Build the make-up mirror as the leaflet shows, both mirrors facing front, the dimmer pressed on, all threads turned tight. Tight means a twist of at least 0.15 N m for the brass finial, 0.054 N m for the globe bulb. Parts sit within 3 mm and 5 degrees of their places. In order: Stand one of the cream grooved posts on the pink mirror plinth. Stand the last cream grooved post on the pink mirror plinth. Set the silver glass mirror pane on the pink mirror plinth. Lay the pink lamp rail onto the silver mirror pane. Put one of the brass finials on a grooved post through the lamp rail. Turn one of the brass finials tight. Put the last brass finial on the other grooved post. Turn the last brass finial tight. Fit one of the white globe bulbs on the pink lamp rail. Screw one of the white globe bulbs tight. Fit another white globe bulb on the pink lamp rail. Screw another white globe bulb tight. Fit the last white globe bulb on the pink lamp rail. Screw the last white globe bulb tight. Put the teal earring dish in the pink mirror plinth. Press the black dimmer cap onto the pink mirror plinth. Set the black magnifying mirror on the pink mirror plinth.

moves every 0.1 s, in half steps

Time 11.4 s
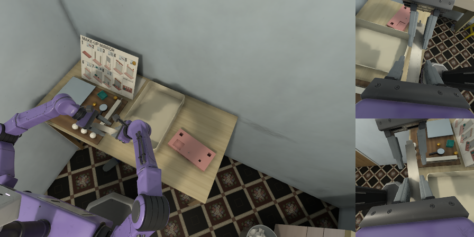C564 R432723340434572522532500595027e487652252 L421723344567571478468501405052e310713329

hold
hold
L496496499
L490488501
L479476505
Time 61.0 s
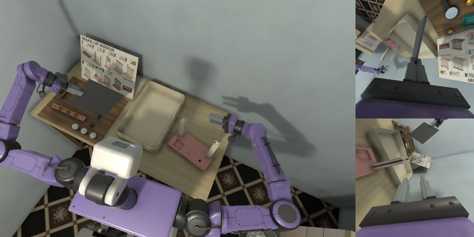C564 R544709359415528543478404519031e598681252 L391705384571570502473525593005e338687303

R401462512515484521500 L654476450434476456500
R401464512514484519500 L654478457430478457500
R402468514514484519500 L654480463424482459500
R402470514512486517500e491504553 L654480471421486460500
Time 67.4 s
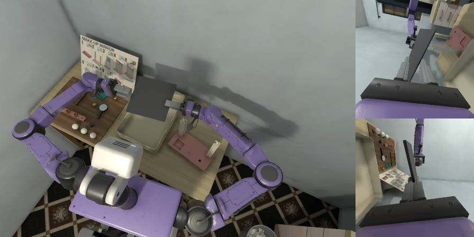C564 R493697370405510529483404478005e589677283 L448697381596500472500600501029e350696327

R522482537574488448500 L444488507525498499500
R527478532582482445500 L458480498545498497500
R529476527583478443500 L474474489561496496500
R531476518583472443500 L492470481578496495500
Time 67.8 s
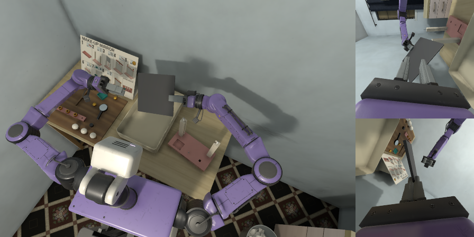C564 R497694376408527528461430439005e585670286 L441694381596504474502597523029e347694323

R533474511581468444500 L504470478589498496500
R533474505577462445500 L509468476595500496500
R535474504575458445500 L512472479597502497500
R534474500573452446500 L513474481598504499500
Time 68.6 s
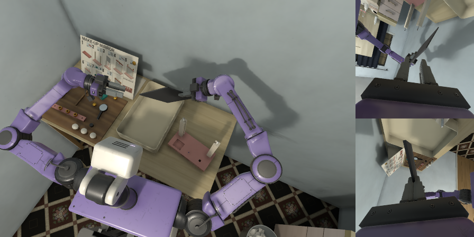C564 R510686376430568521505534406005e580660287 L445685375596527489509511599029e343689317

R539476484558430451500 L516480485595516508500
R538476482554426452500e492494507 L519482486595518510500
R539476477550424453500e492494507 L519484486593522511500
R538476476544422453500e492494507 L519484488592524513500
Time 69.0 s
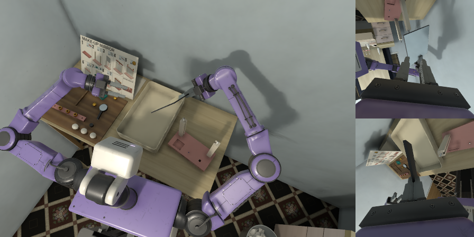C564 R517682373445582516557551435005e578658288 L449682372593537496521455587029e343688316

R540476473540418454500 L519486488591526516500
R539478469536414455500 L520486490591528518500e508498519
R539480465531412459500 L520488490591530518500e509502522
R538480461527410460500 L522488489588534521500
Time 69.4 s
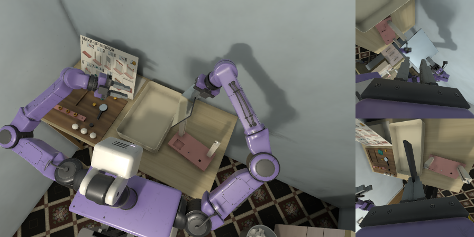C564 R525678367463592511591538486005e576656289 L452679371588547504540420545029e344688319

R539482457521408460500 L522488491587534523500
R539486450517404461500 L522490491585536524500
R539490444512404463500 L523492493585538526500
R537496438508406466500 L523494493584542528500
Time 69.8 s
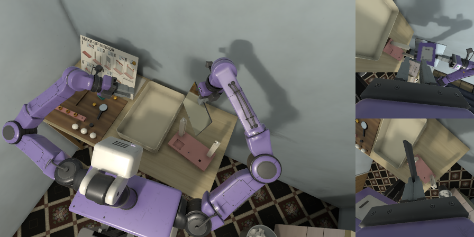C564 R532676359483598504589514543005e576654288 L456678369582556512557418490029e347687324

R534502435503412468500 L524494497583544531500
R528512441501426475500 L525498499579546532500
R522522449498444480500 L525502501577546533500
R513530467498464488500e522524489 L526508502576548535500
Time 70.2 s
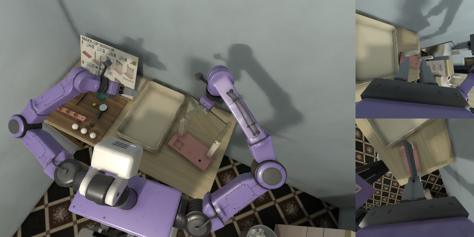C564 R537679349498600501564500577005e580655284 L461678369575564520560448440029e352685330

R506532479498480494500 L525510507574550536500
R501526489497492499500 L524514509565548534500
R501518496 L521516512556542531500
R499512498 L516516512543532524500
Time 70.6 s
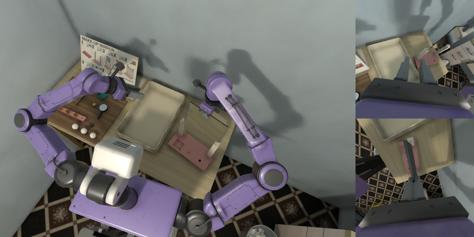C564 R538683348499600500559500581005e582659283 L465680371568569525548485413029e357682335

R497506499 L511512509530522516500
L506506505516510510500
hold
R499498498499500498500
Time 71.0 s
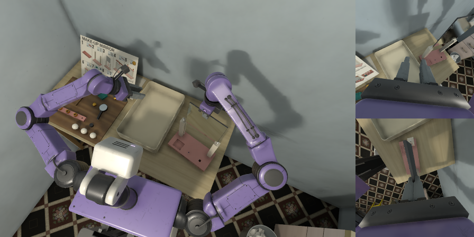C564 R537684348499600500559500580005e582659283 L466682372565571528540500408029e359681337

hold
hold
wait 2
R498498501499500498500
R497500503499500496500
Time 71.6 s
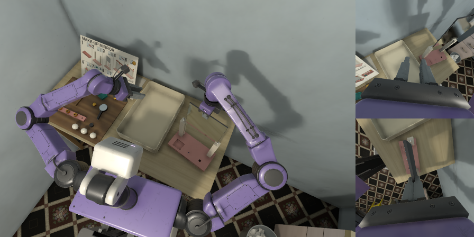C564 R537684348500600500559500581005e582659283 L466682372565571528540500408029e359681337

R495504504
R497506503
R498508501
R501508497 L499500498
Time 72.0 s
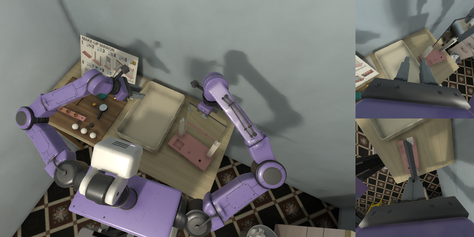C564 R537686348502600500559499581005e582659284 L466682372565571528540500408029e359681337

R501508497
R500496500500500500500
R498496501
hold
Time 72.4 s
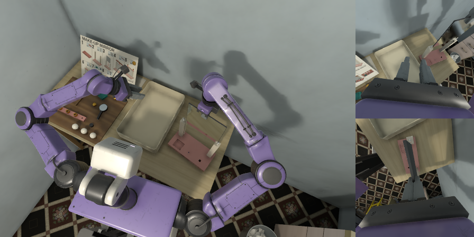C564 R537686348502600499559499581005e581659284 L466682372565571528540500408029e359681337

L502498499
hold
hold
R500494500
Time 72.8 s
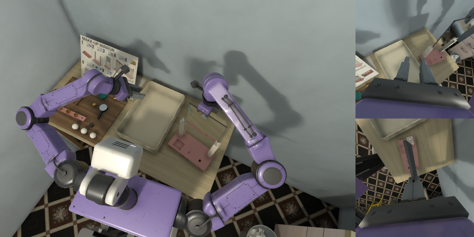C564 R537686348502600499559499581005e582659284 L466681372565571528540500408029e359681337

R498492501501500502500
R498488501
R494488502
R494490502
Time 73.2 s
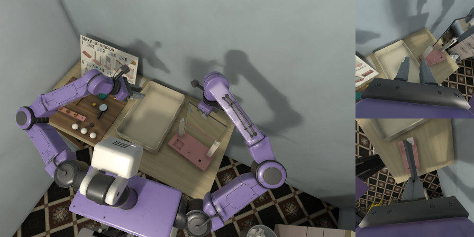C564 R537685348501600499559500581005e581659284 L466681372565571528540500408029e359681337

R492492502
hold
hold
hold
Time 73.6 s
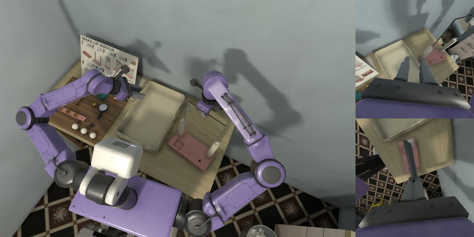C564 R536684349501600499559500581005e581658285 L466682372565571528540500408029e359681337

hold
R500500500
R500504500
R502508499
R502510499501500502500
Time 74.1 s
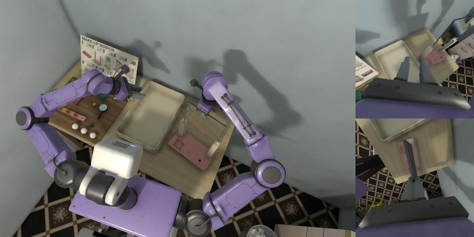C564 R536685349501600500559500581005e581659285 L466682372565571528540500408029e359681337

R499510498
R499510498
R499510498
R500510500
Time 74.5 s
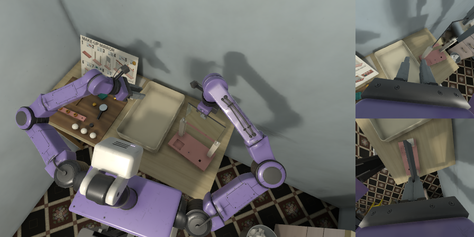C564 R536688349500600500559500581005e582660285 L466681372565571528540500408029e359681337

hold
R500502500
R499500498
hold
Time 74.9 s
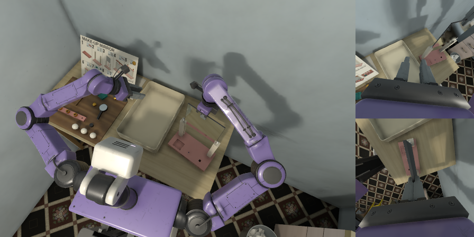C564 R536689349500600500559500581005e582661285 L466681372565571528540500408029e359681337

hold
hold
R500502500
R500510500
R500522500
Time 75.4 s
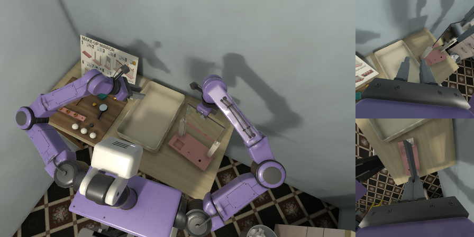C564 R536690349500600500559500580005e583661285 L466681372565571528540500408029e359681337

R499534498
R499548498
R499560498
R499572498
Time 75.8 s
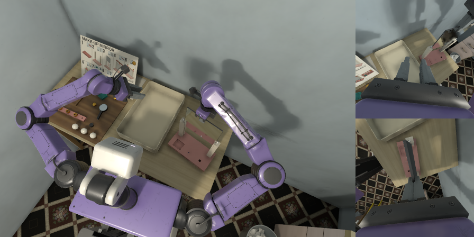C564 R536698349500600500559500581005e585666285 L466681372565571528540500408029e359681337

R499578498e516548504
R499582498e514552504
R500582500
R497584499
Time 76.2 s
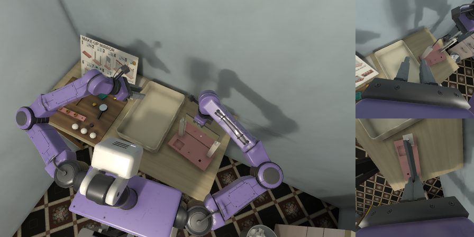C564 R536714349500600500559500580005e587675285 L466682372565571528540500408029e359681337

R497582499
R499580498
R499576498
R499564498
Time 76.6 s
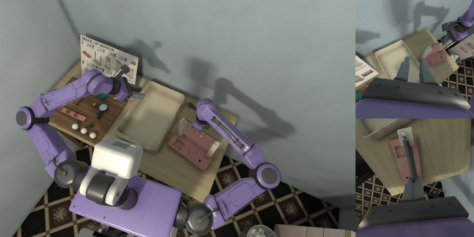C564 R536729349500600500559500581005e589682285 L466681372565571528540500408029e359681337

R499550498
R499532498
R499520498e501520502
R499510498e502514499
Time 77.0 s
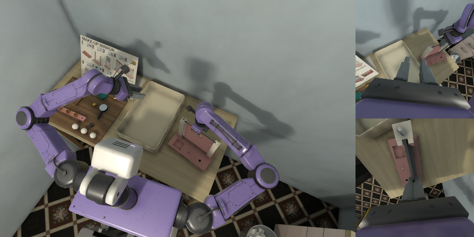C564 R536735349500600500559500581005e589686285 L466681372565571528540500408029e359681337

R500506500
R500502500
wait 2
R500498500
hold
R500498500500500500500
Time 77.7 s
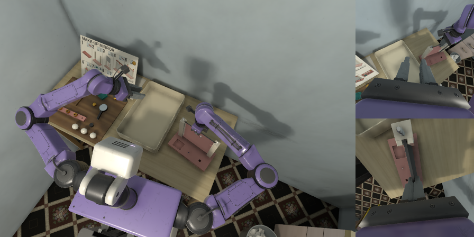C564 R536736349501600499559500581005e589687285 L466682372565571528540500408029e359681337

hold
R500500500500500500525
hold
hold
hold
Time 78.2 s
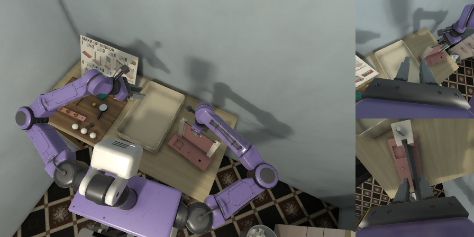C564 R536736349500600499559500581030e589687285 L466681372565571528540500408029e359681337

hold
hold
hold
R500492500 L486508502495492504508
R499484498502502499500 L470518505489482505522
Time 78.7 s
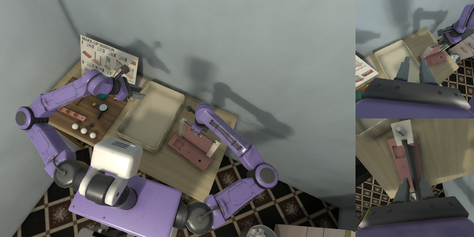C564 R536735349500600499559500581030e589687285 L466682372564571528541500409036e358681337

R504468499 L441534512482466510500
R509456495504506499500 L415548516477454513509
R524444495508514498500 L387562520472440519500
R542442493515528495500 L369572522469430520500
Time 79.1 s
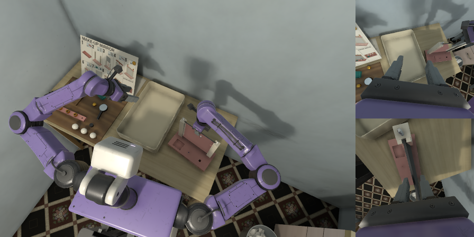C564 R537729349501600502562498578030e590683283 L453689375551579533562492422060e353682331

R568450496523544493500 L358578523471424522500
R592466499531556492500 L355580524475422520500
R608488504538568495500e534518412 L355580524479422521500
R616508510543572497500 L357580523483422520500
